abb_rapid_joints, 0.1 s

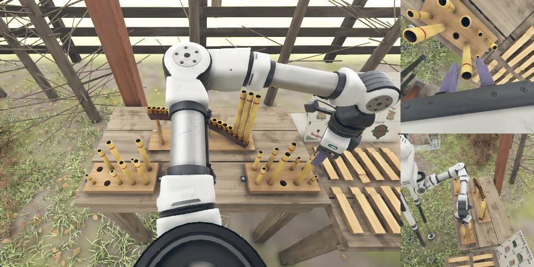R joints -10 107 89 111 73 85 -152, 548 -338 185, 0 -1 -100, 78 -63 1, 35. Torso joints 601. Base. Head 0 49. Camera 248 0 630, 66 0 -75, 0 -100 0
MoveAbsJ [-9.8,107.3,88.5,111.5,73.5,84.5,-152.4], vmax, fine, tool0;
g_MoveTo 35.4;
Set_torso [601.1];
Set_base [0.0,0.0,0.0];
Set_head [-0.1,48.8];

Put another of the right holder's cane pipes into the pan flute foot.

g_MoveTo 0.0;
